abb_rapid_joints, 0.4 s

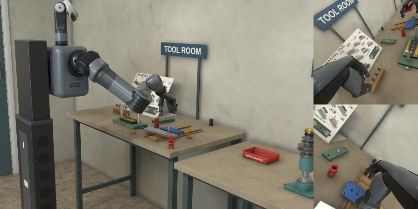R joints 28 49 -41 112 25 -71 54, 601 -184 922, 3 0 -100, 100 1 3, 70, tips 17 3 124, 27 90 125, 6 90 124, -13 40 67. L joints 14 56 4 106 69 -79 -10, 570 390 1013, -1 0 -100, -89 46 0, 18, tips 17 -30 123, 25 -64 124, 6 -64 125, -13 -40 67. Torso joints 686. Base. Camera -763 -1735 1393, 63 75 -20, 77 -64 1
T_ROB_R: MoveAbsJ [28.0,49.4,-41.1,111.7,25.0,-71.1,54.3], vmax, fine, tool0;
T_ROB_R: g_MoveTo 69.9;
T_ROB_R: Set_thumb [16.8,3.3,123.6];
T_ROB_R: Set_index [27.5,89.6,124.6];
T_ROB_R: Set_middle [5.6,89.8,124.4];
T_ROB_R: Set_ring [-13.1,40.5,66.7];
T_ROB_L: MoveAbsJ [13.6,56.5,4.2,106.2,68.6,-78.7,-10.1], vmax, fine, tool0;
T_ROB_L: g_MoveTo 17.7;
T_ROB_L: Set_thumb [16.6,-29.9,123.4];
T_ROB_L: Set_index [25.1,-64.1,124.4];
T_ROB_L: Set_middle [5.6,-64.1,124.6];
T_ROB_L: Set_ring [-13.1,-40.1,66.6];
Set_torso [686.0];
Set_base [0.0,0.0,0.0];

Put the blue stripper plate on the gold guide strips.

T_ROB_R: MoveAbsJ [24.4,50.2,-40.7,104.0,24.4,-61.2,50.9], vmax, fine, tool0;
T_ROB_R: Set_thumb [16.9,4.1,123.3];
T_ROB_R: Set_index [27.8,89.4,124.5];
T_ROB_R: Set_middle [5.6,89.4,124.4];
T_ROB_R: Set_ring [-13.3,40.6,66.2];
T_ROB_L: MoveAbsJ [13.5,56.5,4.2,106.2,68.6,-78.7,-10.1], vmax, fine, tool0;
T_ROB_L: Set_thumb [16.8,-30.0,123.4];
T_ROB_L: Set_index [24.5,-63.5,124.4];
T_ROB_L: Set_middle [5.6,-64.2,124.5];
T_ROB_L: Set_ring [-13.2,-40.2,66.0];
Set_base [0.1,0.0,0.0];
